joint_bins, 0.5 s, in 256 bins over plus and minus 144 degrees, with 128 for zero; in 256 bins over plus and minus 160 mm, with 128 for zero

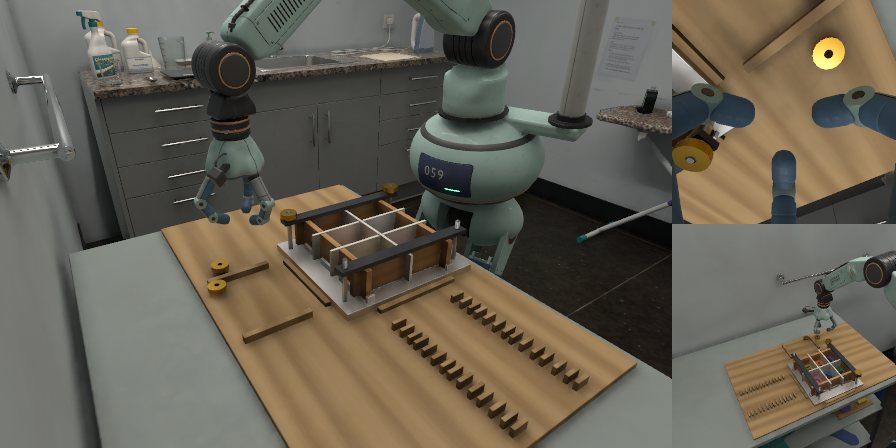R joints 8 49 73 1 52 72, 596 -86 102, -1 0 -100, 16 -99 0, 42, tips 0 -29 132, 25 14 132, -25 14 133. Torso joints 291. Base. Camera 975 500 446, -64 -61 -46, -69 73 -1

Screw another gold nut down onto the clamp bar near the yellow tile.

129 138 114 128 132 99 76 128 128 128 128 128 128 128 128 128 128 128 128 128
